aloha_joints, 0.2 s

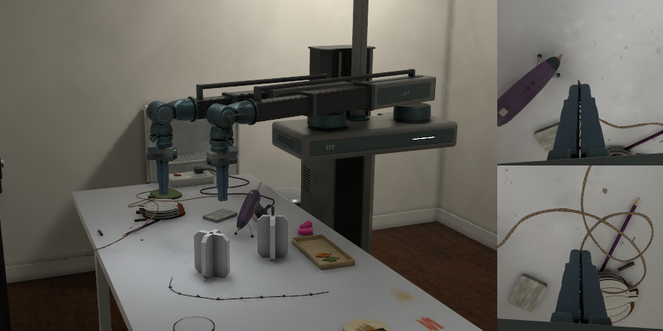R joints 80 104 104 0 -90 137, 159 -770 871, 0 0 -100, -59 -80 0, 1. L joints -74 231 195 0 -90 -98, 282 -625 871, 0 0 -100, 15 -99 0, 1. Torso joints 621. Camera 2071 -1219 1446, -91 34 -25, 35 93 -1
[-1.286, 0.231, 0.195, 0.000, -1.570, -1.710, 0.02, 1.391, 0.104, 0.104, 0.000, -1.572, 2.388, 0.01, 0.621]

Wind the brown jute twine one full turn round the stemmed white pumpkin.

[-1.286, 0.230, 0.195, 0.000, -1.570, -1.710, 0.00, 1.391, 0.105, 0.104, 0.000, -1.572, 2.388, 0.00, 0.649]
